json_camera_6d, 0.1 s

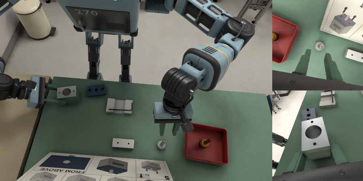R -295 22 771, 78 16 61, 17 88 -45, 48. L 107 138 646, -2 74 67, -100 0 -4, 32. Base. Camera 740, 5 -46 -89
{"right": {"position": [-0.295, 0.022, 0.771], "rotation": [0.606, -0.450, -0.656, 0.166, 0.878, -0.449], "gripper": 0.048}, "left": {"position": [0.107, 0.138, 0.646], "rotation": [0.033, 0.670, -0.742, -0.999, 0.004, -0.041], "gripper": 0.032}, "base": [0.000, 0.000, 0.000]}

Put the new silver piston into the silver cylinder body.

{"right": {"position": [-0.295, 0.022, 0.771], "rotation": [0.606, -0.452, -0.655, 0.167, 0.877, -0.451], "gripper": 0.038}, "left": {"position": [0.101, 0.155, 0.654], "rotation": [0.031, 0.670, -0.741, -0.999, 0.003, -0.039], "gripper": 0.032}, "base": [0.000, 0.000, 0.000]}
